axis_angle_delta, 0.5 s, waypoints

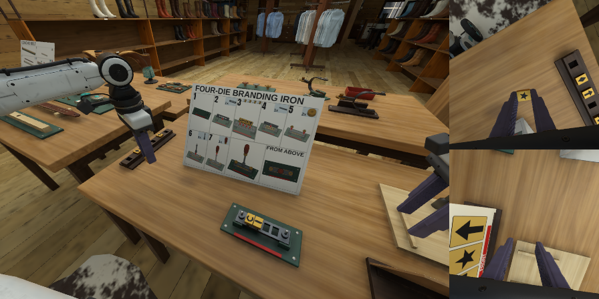R 450 -309 99, 0 0 -100, 100 -5 0, 45. L 451 380 95, 1 1 -100, 46 89 1, 26. Base. Head 18 39. Camera 152 26 442, 74 24 -63, 31 -95 0

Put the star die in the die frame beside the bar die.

right position: 0.0 0.0 0.0
left position: -3.6 -17.1 1.0; rotation: -0.01 0.01 -1.00 32.8; gripper: 1.8
base: 0.0 0.0 0.0
